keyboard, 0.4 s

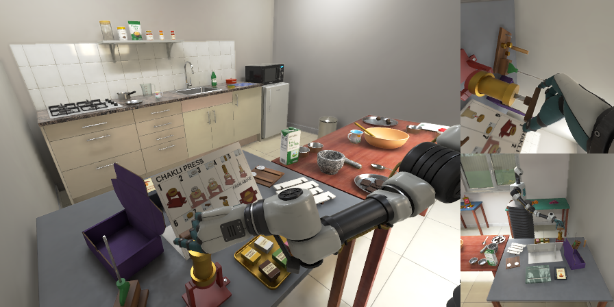R -85 358 385, -58 42 70, -77 -1 -63, 62, tips 15 -5 125, 15 99 126, 6 45 63, -10 43 56, -22 42 51. Base. Camera 594, -2 41 91, 100 5 0

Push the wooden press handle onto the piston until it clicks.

> d10 r18 w10 x1 thumb 0 -2 0 middle 0 0 2 ring 0 -1 1
